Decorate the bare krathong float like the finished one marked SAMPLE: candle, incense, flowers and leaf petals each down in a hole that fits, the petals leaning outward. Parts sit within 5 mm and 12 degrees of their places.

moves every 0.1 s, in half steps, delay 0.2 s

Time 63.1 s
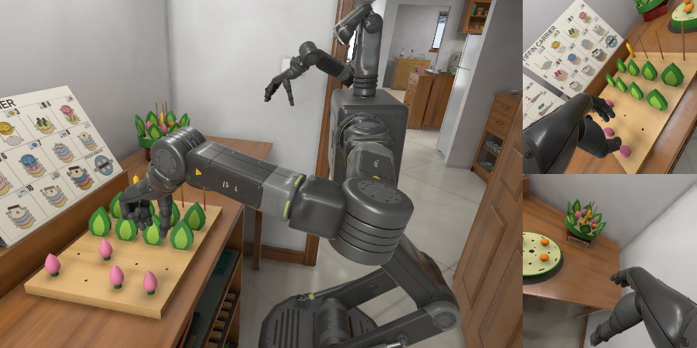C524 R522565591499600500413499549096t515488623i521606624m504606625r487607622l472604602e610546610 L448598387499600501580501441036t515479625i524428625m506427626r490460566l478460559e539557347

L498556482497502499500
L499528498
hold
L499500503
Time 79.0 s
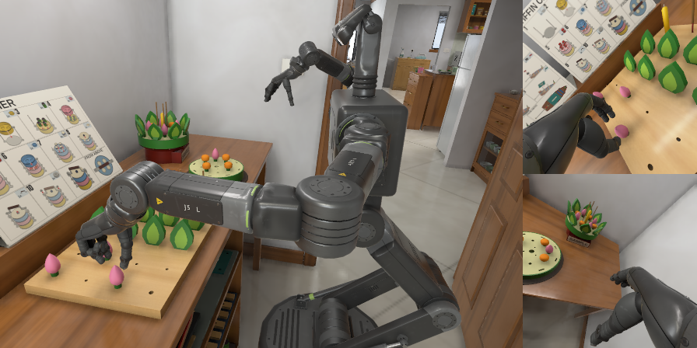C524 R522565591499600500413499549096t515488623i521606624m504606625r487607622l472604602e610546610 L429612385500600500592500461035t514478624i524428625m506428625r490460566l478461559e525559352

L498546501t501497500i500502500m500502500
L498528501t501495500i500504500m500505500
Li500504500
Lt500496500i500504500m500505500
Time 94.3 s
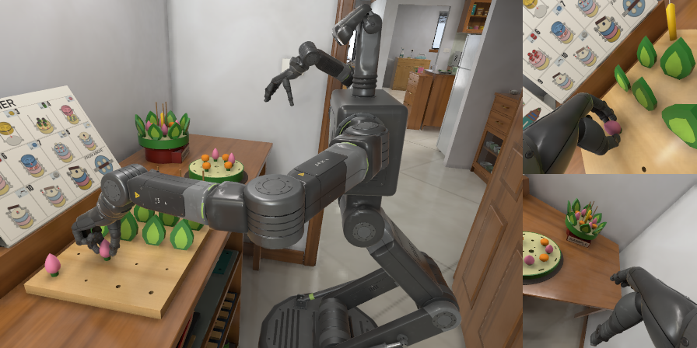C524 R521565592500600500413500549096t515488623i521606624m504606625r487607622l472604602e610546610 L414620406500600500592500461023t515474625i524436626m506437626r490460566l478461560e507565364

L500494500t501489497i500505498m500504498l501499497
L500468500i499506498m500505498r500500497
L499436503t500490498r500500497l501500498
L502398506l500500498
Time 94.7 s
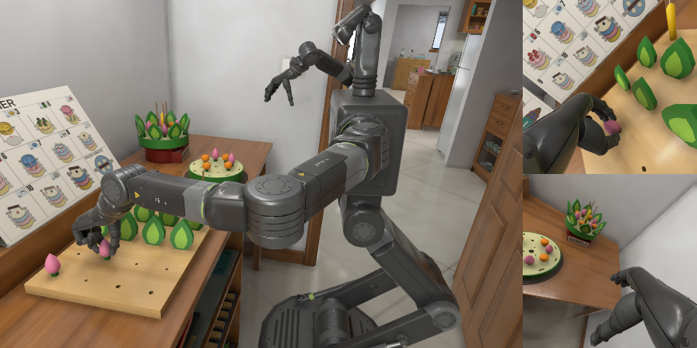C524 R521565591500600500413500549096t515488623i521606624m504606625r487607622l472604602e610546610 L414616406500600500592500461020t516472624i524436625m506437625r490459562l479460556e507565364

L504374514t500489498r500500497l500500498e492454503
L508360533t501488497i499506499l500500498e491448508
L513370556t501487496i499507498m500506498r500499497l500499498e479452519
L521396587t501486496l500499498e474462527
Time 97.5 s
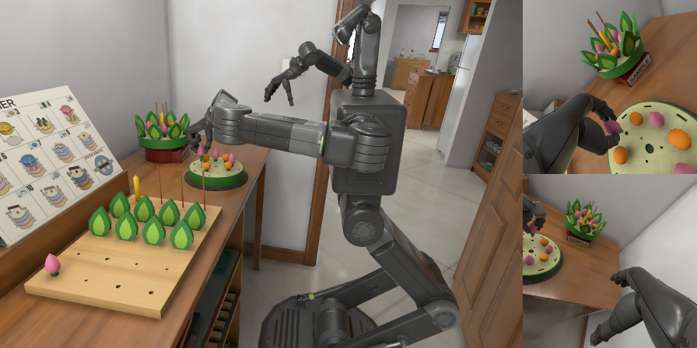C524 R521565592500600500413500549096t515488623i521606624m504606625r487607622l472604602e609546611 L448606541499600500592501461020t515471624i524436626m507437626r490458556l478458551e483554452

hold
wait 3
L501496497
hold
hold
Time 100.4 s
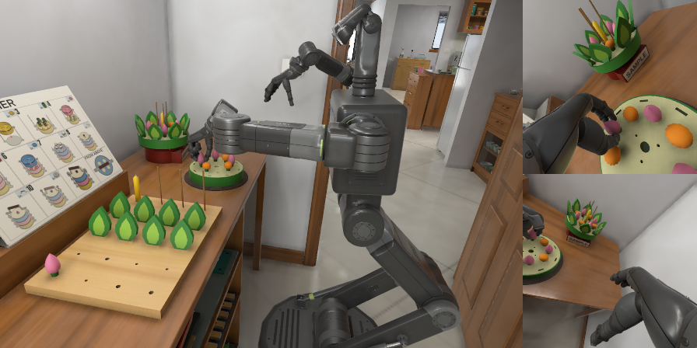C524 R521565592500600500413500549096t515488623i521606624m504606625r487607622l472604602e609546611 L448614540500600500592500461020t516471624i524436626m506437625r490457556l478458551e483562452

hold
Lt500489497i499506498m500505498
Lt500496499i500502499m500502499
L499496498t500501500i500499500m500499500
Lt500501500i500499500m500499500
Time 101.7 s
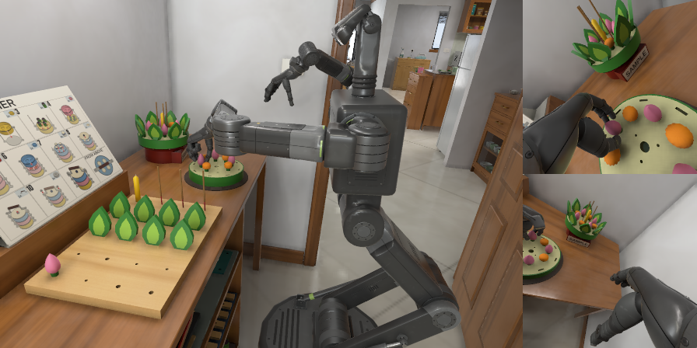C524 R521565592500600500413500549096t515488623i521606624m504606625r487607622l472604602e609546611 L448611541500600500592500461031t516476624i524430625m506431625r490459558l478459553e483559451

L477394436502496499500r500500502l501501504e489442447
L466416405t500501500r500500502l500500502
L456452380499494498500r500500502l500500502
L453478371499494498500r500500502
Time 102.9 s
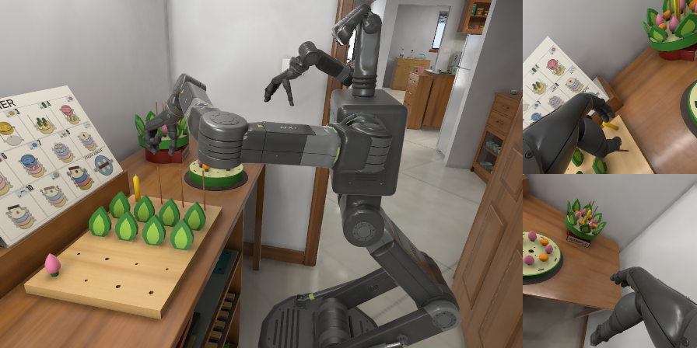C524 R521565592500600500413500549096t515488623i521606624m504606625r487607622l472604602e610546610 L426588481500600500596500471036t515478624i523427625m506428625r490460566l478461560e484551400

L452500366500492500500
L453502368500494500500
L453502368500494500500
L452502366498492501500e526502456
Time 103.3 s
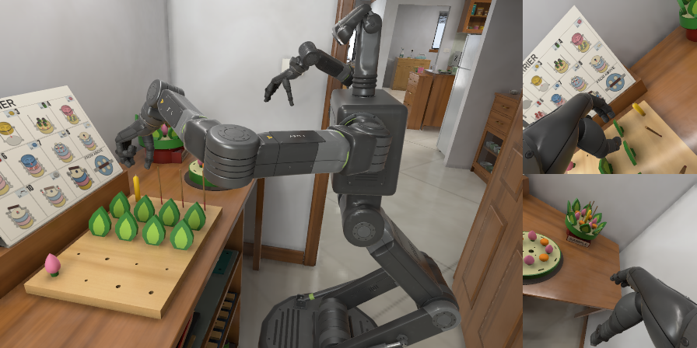C524 R521565592500600500413500549096t515488623i521606624m504606625r487607622l472604602e610546610 L416588454500600500597500475036t515478624i523427625m506428625r490460566l478461560e490553386

L450500367498492501500e523498466
L452500366500494500500e518502473
L452502369500494500500e511502483
L452508366500492500500e508504490
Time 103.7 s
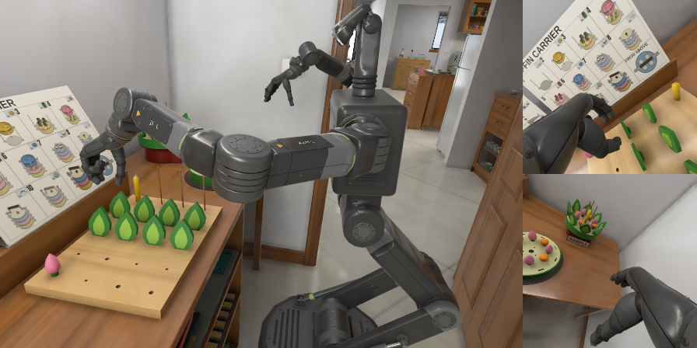C524 R521565592499600500413499549096t515488623i521606624m504606625r487607622l472604602e610546610 L405589425500600500598500480036t515478624i523427625m506428625r490460566l478461560e494554378

L454524372498494501500
L459542383499494503500
L469574413
L477590441
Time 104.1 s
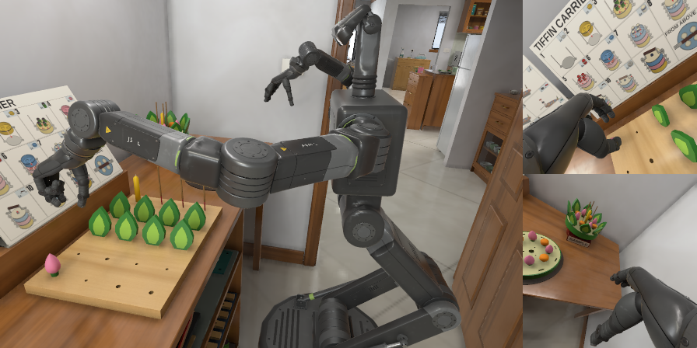C524 R521565592499600500413500549096t515488623i521606624m504606625r487607622l472604602e610546610 L396593399500600500599500484036t515478624i523427625m506428625r490460566l478461560e494556378

L488578472498498501500
L497554488
L500526500
L503508501500500500500
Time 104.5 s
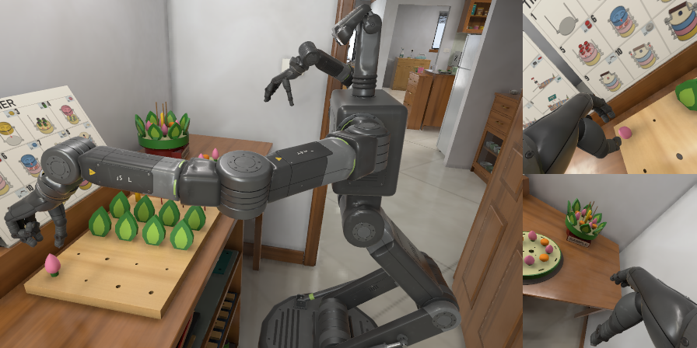C524 R521565591500600500413500549096t515488623i521606624m504606625r487607622l472604602e610546610 L392608391500600500599500486036t515478624i523427625m506428625r490460566l478461560e494563379

hold
L500498500
hold
hold
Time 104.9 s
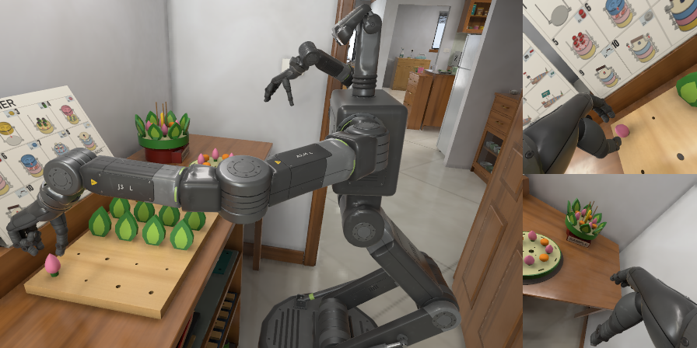C524 R521565592500600500413500549096t515488623i521606624m504606625r487607622l472604602e610546610 L393610391500600500599500486036t515478624i523427625m506428625r490460566l478461560e494564379

hold
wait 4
L501500502
hold
hold
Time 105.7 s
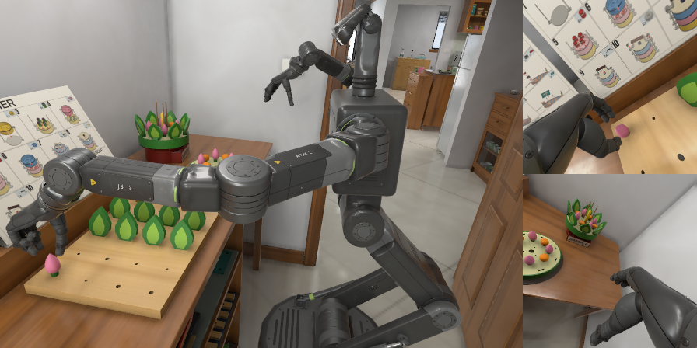C524 R521565592500600500413500549096t515488623i521606624m504606625r487607622l472604602e610546610 L392610391500600500599500486036t515478624i523427625m506428625r490460566l478461560e494564379

L502498499
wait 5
L500518500
L501538502
L501550502
L500544500t500497500i500503500m501503500e499514503
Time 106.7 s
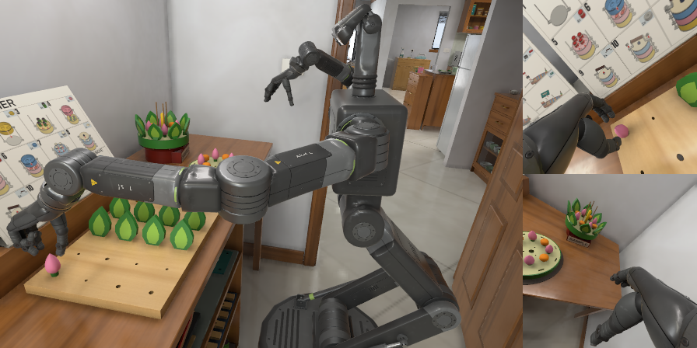C524 R521565592500600500413500549096t515488623i521606624m504606625r487607622l472604602e610546610 L393612391500600500599500486036t515478624i523427625m506428625r490460566l478461560e494565380

L500528500t500495500i500505500m501505500
Li500505500m500505500
Lt500496500i500505500m500505500
L502498499t500496500i500505500m500505500
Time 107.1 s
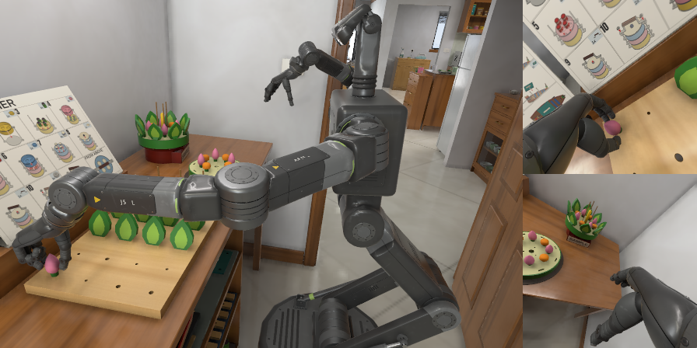C524 R521565592500600500413500549096t515488623i521606624m504606625r487607622l472604602e610546610 L392620392500600500599500486027t515474624i523432625m507432625r490460566l478461560e494567380

Lt500496500i500505500m500505500
Lt500501500i500506500m500500499
Lt500496499i500502499m500503499
Lt501489497i499503498m500505498r500500498l501500498
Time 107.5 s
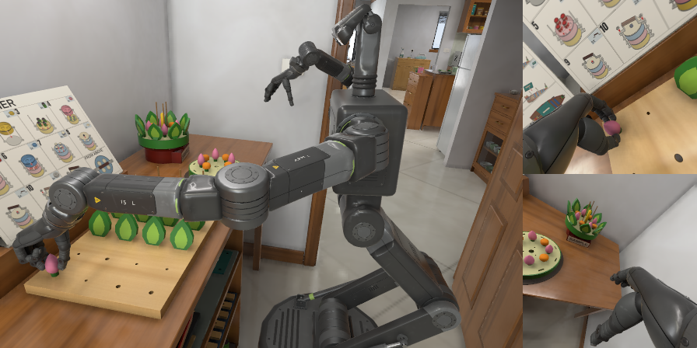C524 R521565592500600500413500549096t515488623i521606624m504606625r487607622l472604602e610546610 L393620392500600500599500486023t515473625i524436626m507435626r490460566l478461560e494567380

Lt501488497r500500497
L500494500i499504499l501500497
L500472500m499505498r500500497
L501440502r500500497l501500497
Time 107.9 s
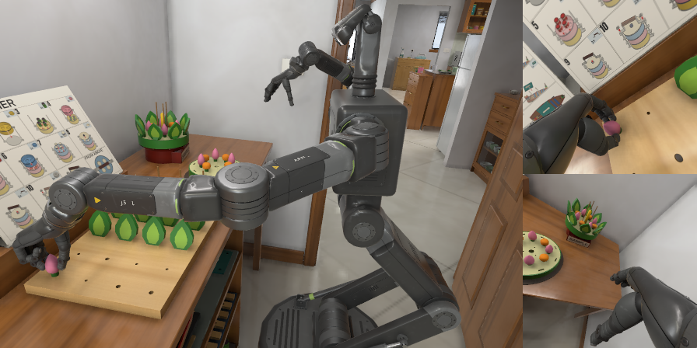C524 R521565592500600500413500549096t515488623i521606624m504606625r487607622l472604602e610546610 L393620392500600500599500486021t515472624i523436625m507436625r490460564l479461558e494567380

L507404510500504500500
L513382523502508499500r500500497l500500498
L527384547502512499500t501489498i500505499m500506498l500500498
L540400574500518500500r499499497l500500498e514458481
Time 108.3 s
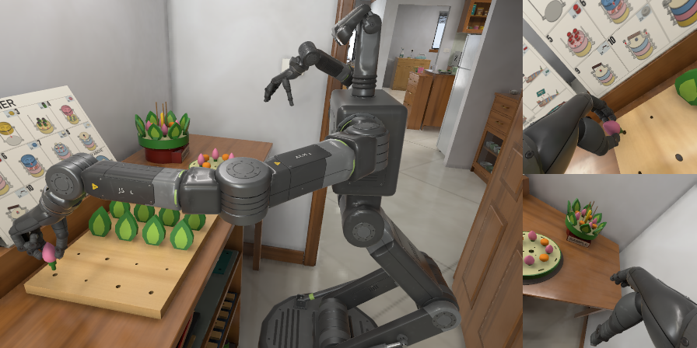C524 R521565592500600500413500549096t515488623i521606624m504606625r487607622l472604602e610546610 L394603394500600500599500483021t515472624i523436625m506436625r491460560l479461554e494561378

L554434599500524500500t500489497l500499498e517474479
L560462612500526500500t501487496i499506498e515488483
L563486621500528500500t501486496i499507498m500508497r500499499l500499499e506498491
L565494623500528500500l500499499e501500497
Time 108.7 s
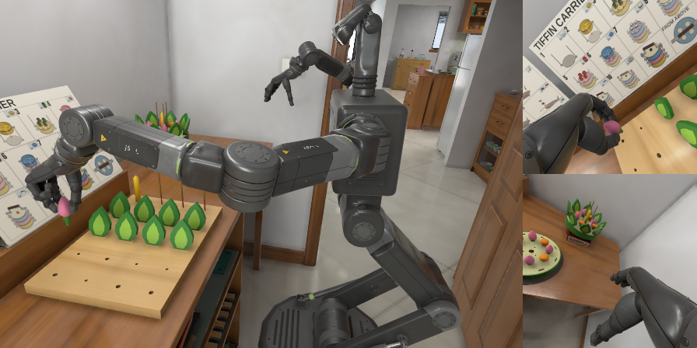C524 R521565592500600500413500549096t515488623i521606624m504606625r487607622l472604602e610546610 L402589409499600500596501471021t515472624i524436625m506436625r490459557l479460552e497555375

L566496624501528497500r500499499e496500505
L566498624501526497500r500499499l500499499e488500515
L564496626502526499500e482498524
L565498623502526499500e480498528
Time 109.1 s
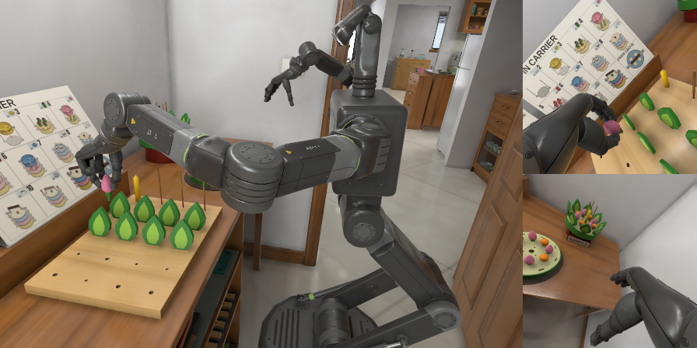C524 R521565592500600500413500549096t515488623i521606624m504606625r487607622l472604602e609547611 L416587436499600499588500452020t515472624i524437625m506436625r490458556l478459551e496555375

L566498624502528499500
L566496624500528500500
L565496623500528500500
L565496623502528499500e468494557
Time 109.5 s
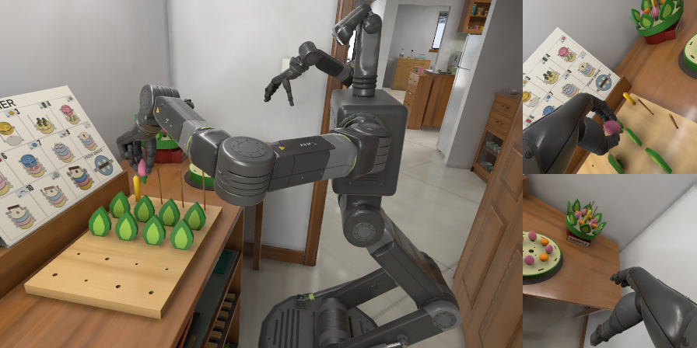C524 R521565592500600500413500549096t515488623i521606624m504606625r487607622l472604602e610547610 L429587461499600500577501437020t515472624i524437625m506436625r490458556l478458551e492555382

L565496623502526499500e468492564
L565496623502526499500e468492571
L565496623500528500500e470492578
L563496621501528502500
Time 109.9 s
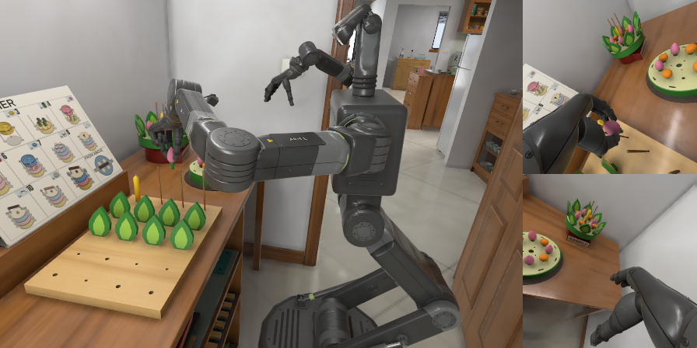C524 R521565592500600500413500549096t515488623i521606624m504606625r487607622l472604602e610546610 L442586486499600500564500423020t515472624i524437625m506436625r490458556l478458551e485553395

L565496620501526502500
L564502618502526499500
L562518615502524499500
L556542607502522499500e491516588
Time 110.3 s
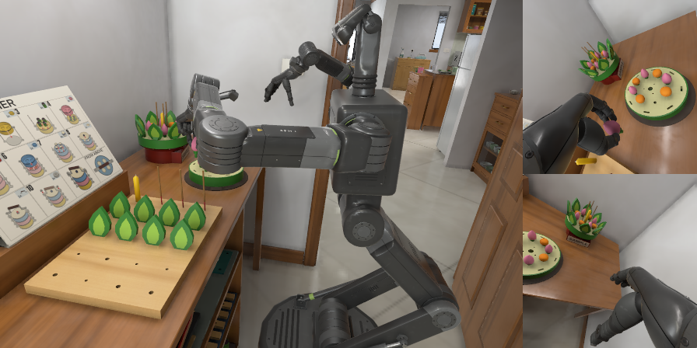C524 R521565592500600500413500549096t515488623i521606624m504606625r487607622l472604602e610546610 L454586508499600500551500414020t515472624i524437625m506436625r490458556l478458551e480553413

L544570581501516502500
L530588552501510502500
L514578524
L504554507
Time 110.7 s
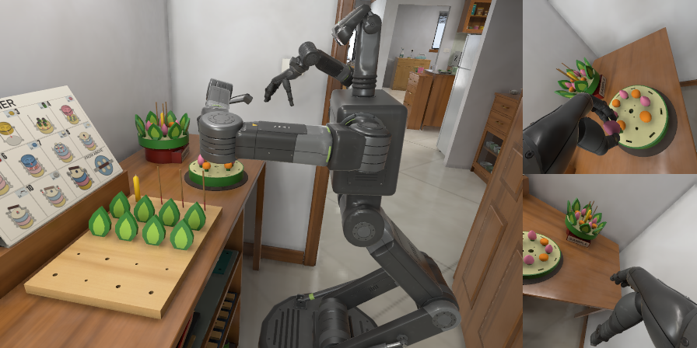C524 R521565592500600500413500549096t515488623i521606624m504606625r487607622l472604602e609547611 L465599529499600500538500407020t515472624i524437625m506436625r490458556l478458551e479558427

L501526497
hold
hold
hold
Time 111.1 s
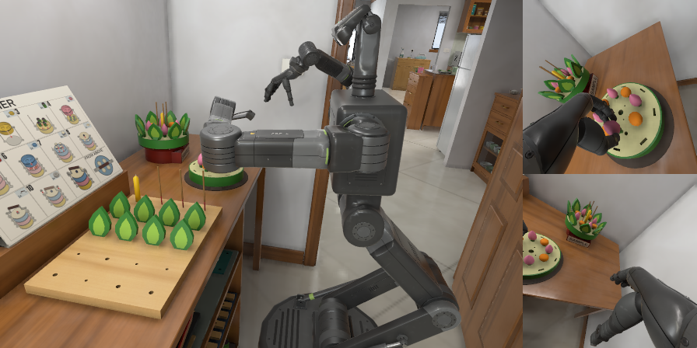C524 R521565592500600500413500549096t515488623i521606624m504606625r487607622l472604602e609547611 L465606530499600501538501407020t515472624i524437625m506436625r490458556l478458551e479563428

L499498498
hold
hold
hold
hold
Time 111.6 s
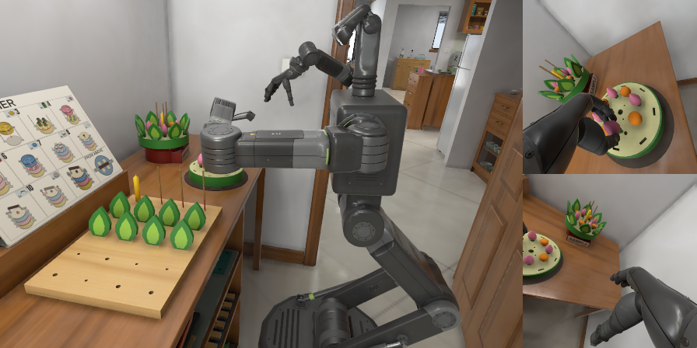C524 R521565592500600500413500549096t515488623i521606624m504606625r487607622l472604602e609547611 L465606530499600501538501407020t515472624i524437625m506436625r490458556l478458551e479563428

hold
hold
L501498497
hold
L499498496
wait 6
L502500499
L502506499
L502510499t502486496i498507497m500507497r500499500
L502512499
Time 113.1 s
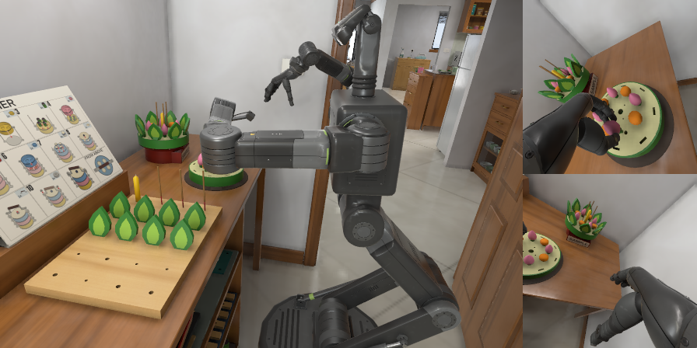C524 R521565592500600500413500549096t515488623i521606624m504606625r487607622l472604602e609547611 L465607529499600501538501407020t515472624i524437625m506436625r490458556l478458551e479563428

L502510499
L501510497t501488497i499506499m500506498
L501510497t501490498i499505499m500505499
L501510497
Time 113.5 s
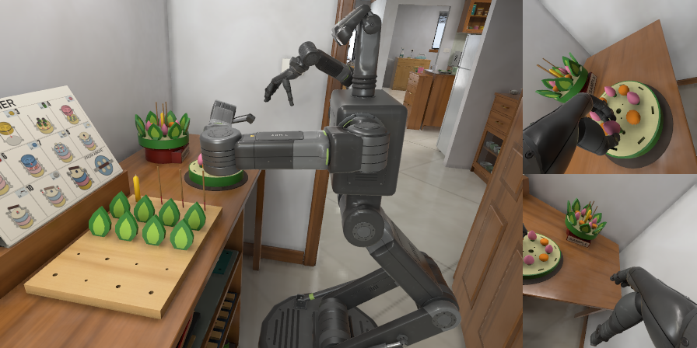C524 R521565592500600500413500549096t515488623i521606624m504606625r487607622l472604602e609547611 L466609530499600501538501407020t516472624i523437625m507436625r490457556l478458551e479565428

L499510498
L499510498
L501512497
L501512497
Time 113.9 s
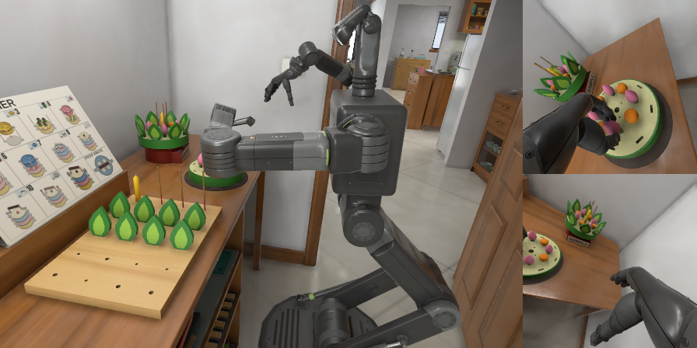C524 R521565592500600500413500549096t515488623i521606624m504606625r487607622l472604602e609547611 L465612529499600501538501407021t516472624i523436625m507436626r490457556l478458551e480566428

L501510497503500501500
L501510497
hold
hold
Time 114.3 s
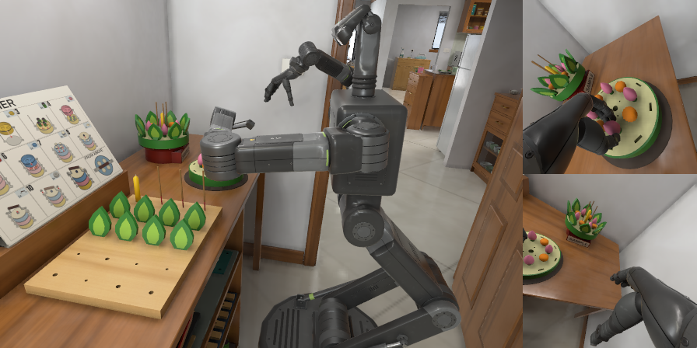C524 R521565592500600500413500549096t515488623i521606624m504606625r487607622l472604602e609547611 L465614529499600502537502407021t516472624i523436625m507436626r490457556l478458551e480568427

hold
Lt500495499i500503499m500503499
Lt500499500i500501500m500501500
L501496497t500501500i500499500m500499500
Lt500501500i500498500m500498500
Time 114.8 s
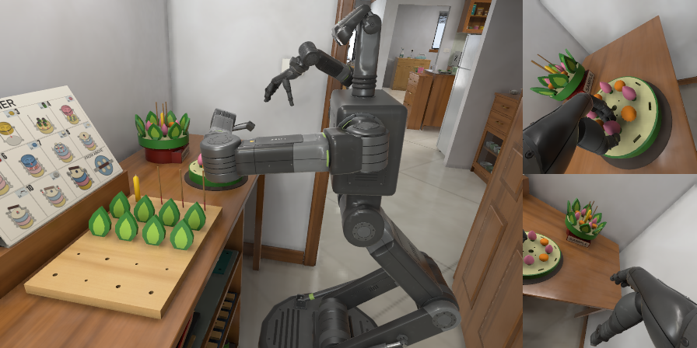C524 R521565592500600500413500549096t515488623i521606624m504606625r487607622l472604602e609547611 L465615529499600502538502407022t516472625i524436625m507436626r490457556l478458551e480568427

Lt500502500i500497500m500497500
Lt500503500i500497500m500497500
Li500497500m500496500r500501501l500501501
L500494500i500497500r500500503
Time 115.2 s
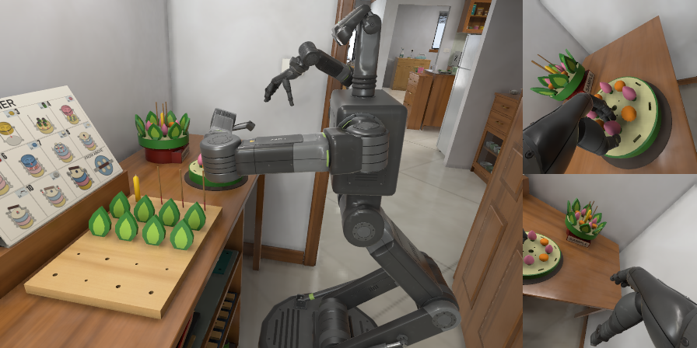C524 R521565592500600500413500549096t515488623i521606624m504606625r487607622l472604602e609547611 L466614529499600502538502407027t515475625i524433625m507432626r490457556l478458551e480568427

L500466500m500499499r500501504l500501504e498476504
L500432493500496500500r500503505e496456498
L502412467500484500500r500502506l501501506e496446476
L506416436499472498500l501500503e500450452
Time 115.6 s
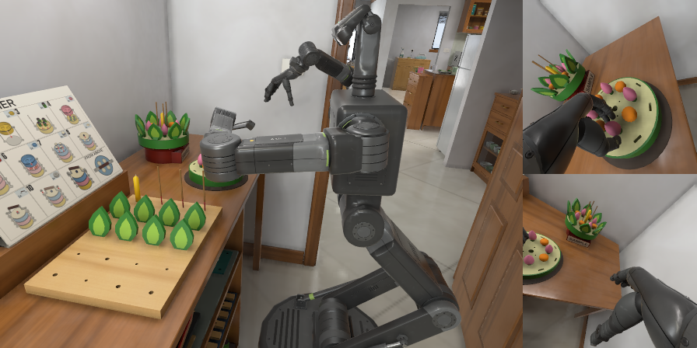C524 R521565592500600500413500549096t515488623i521606624m504606625r487607622l472604602e609546611 L465611529499600502538502407031t515477625i524430625m507430625r490458559l478460553e479564427

L506438407499462498500r500499503l500500503e504460430
L505460389499460498500r500500502l500500502e510472414
L509478379499458498500t500499500l500501502e516482405
L509486379499460498500e522486406
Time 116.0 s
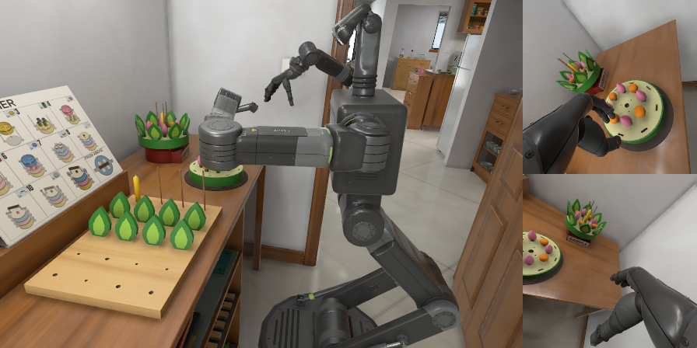C524 R521565592499600500413500549096t515488623i521606624m504606625r487607622l472604602e609546611 L466596516499600501556502417032t515477625i524430625m507430625r490459565l478460558e480556413

L507490387499466498500
L505494399498474497500
L504496437
L502498474
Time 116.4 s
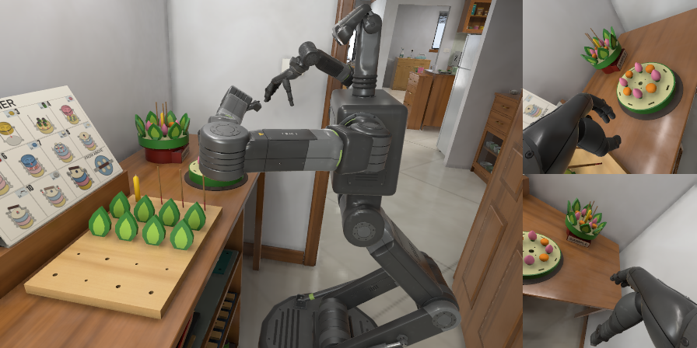C524 R522565592500600500413500549096t515488623i521606624m504606625r487607622l472604602e610546610 L468593493499600501575501434031t515476625i524430625m507430625r490460566l478461559e485554395

hold
hold
hold
hold
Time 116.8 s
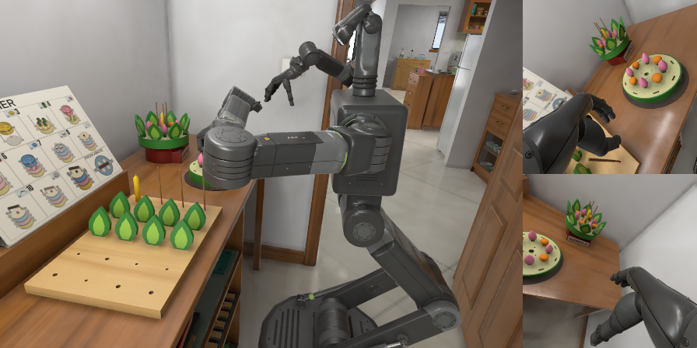C524 R522565592500600500413500549096t515488623i521606624m504606625r487607622l472604602e610546610 L468593488500600500577500436031t515476625i524430625m507430625r490460566l478461559e486554393

hold
L498500497
L498500497
hold
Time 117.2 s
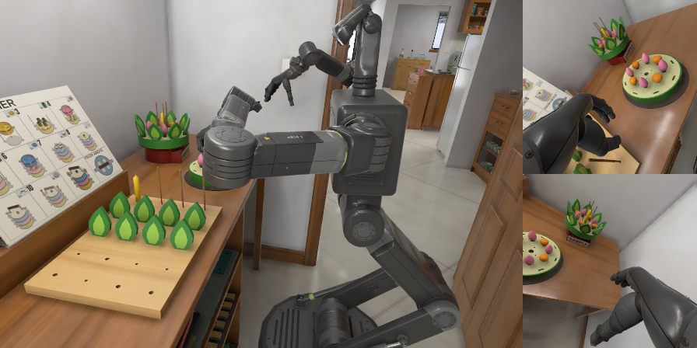C524 R522565592499600500413500549096t515488623i521606624m504606625r487607622l472604602e610546610 L468593488500600500577500436031t515476625i524430625m507430625r490460566l478461560e486554393

hold
B503497496
B511487486
B520475474
L494502509 B526467467
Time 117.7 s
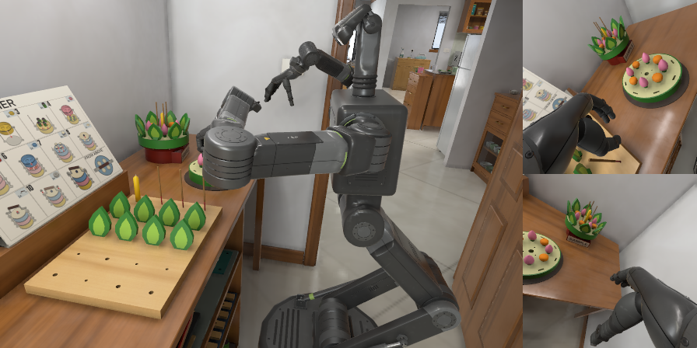C524 R523565593499600501414499551096t515488623i521606624m504606625r487607622l472604602e610546612 L467593490500600501576500435031t515476625i524430625m507430625r490460566l478461560e483554396

B526468467
B520475475
B509488488
hold
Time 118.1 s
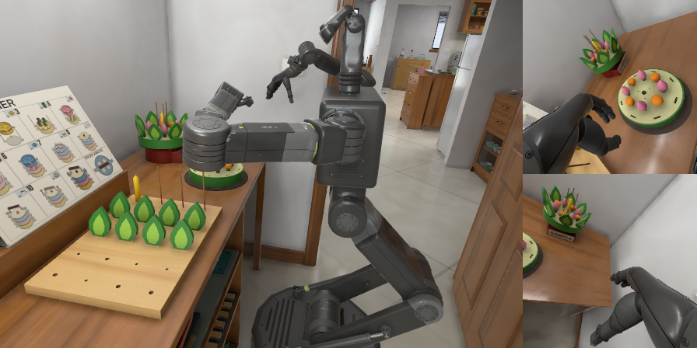C524 R523566614500600499418500558096t515488623i521606624m504606625r487607622l472604602e614546623 L460594515501600500570499429031t515476625i524430625m507430625r490460566l478461560e468554419

hold
hold
hold
hold
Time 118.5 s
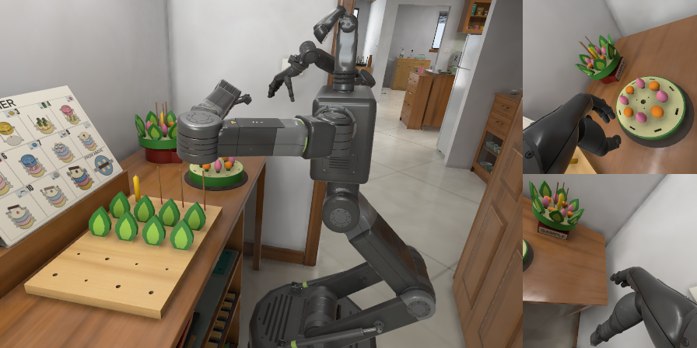C524 R525564613499600501419499558096t515488623i521606624m504606625r487607622l472604602e614546623 L460593515500600501570500428031t515476625i524430625m507430625r490460566l478461560e468554419

hold
hold
hold
hold
